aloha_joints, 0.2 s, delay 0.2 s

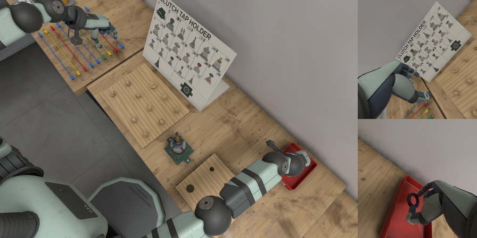R joints 99 25 36 23 41 -23 -36, 697 -465 41, 1 0 -100, 85 -52 1, 18, tips 14 18 91, 14 59 92, 5 38 53, -8 36 47. L joints 162 24 12 87 22 -38 -35, 567 284 284, 0 -1 -100, -98 19 0, 31, tips 13 -9 104, 13 -70 105, 6 -36 62, -8 -34 56. Torso joints 638. Base. Camera 325 -253 847, 28 26 -93, 63 -77 -3
[2.826, 0.425, 0.207, 1.520, 0.376, -0.659, -0.607, 0.39, 0.013, -0.009, 0.104, 0.013, -0.070, 0.105, 0.006, -0.036, 0.062, -0.008, -0.034, 0.056, 1.734, 0.436, 0.620, 0.407, 0.709, -0.404, -0.632, 0.22, 0.014, 0.018, 0.091, 0.014, 0.059, 0.092, 0.005, 0.038, 0.053, -0.008, 0.036, 0.047, 0.638, 0.000, 0.000, 0.000]

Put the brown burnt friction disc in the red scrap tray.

[2.825, 0.425, 0.207, 1.519, 0.376, -0.659, -0.607, 0.39, 0.013, -0.009, 0.104, 0.013, -0.070, 0.105, 0.006, -0.036, 0.062, -0.008, -0.034, 0.056, 1.723, 0.443, 0.631, 0.422, 0.700, -0.384, -0.629, 0.03, 0.014, 0.028, 0.087, 0.016, 0.048, 0.088, 0.005, 0.038, 0.053, -0.008, 0.036, 0.047, 0.638, 0.000, 0.000, 0.000]
